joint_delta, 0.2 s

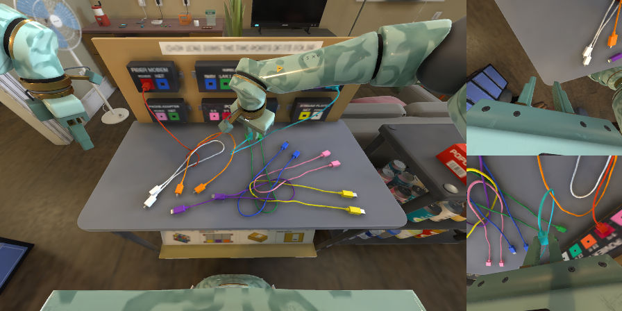R joints 114 14 -113 93 -118 88 -88, 534 -62 115, 27 -12 -96, 61 78 8, 16. L joints 114 64 -99 103 -131 133 -48, 439 379 184, -16 13 -98, -61 -80 0, 34. Torso joints 309. Base. Head 0 51. Camera 153 0 479, 63 0 -78, 0 -100 0

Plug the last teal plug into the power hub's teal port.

R503520476511464421379484 B500500500 E500500
